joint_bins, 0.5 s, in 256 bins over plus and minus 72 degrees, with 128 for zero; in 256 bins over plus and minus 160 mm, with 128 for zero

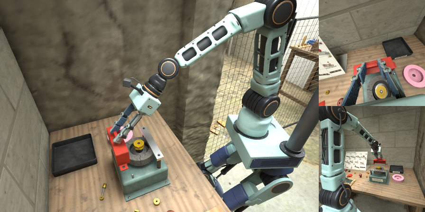R joints -22 9 -12 115 34 17 139, 598 149 1065, 63 26 -73, 38 -93 0, 39. Torso joints 306. Base. Camera 474 648 1527, -3 -82 -58, -100 4 0

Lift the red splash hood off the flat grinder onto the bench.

122 163 128 94 129 125 138 49 128 128 128 128
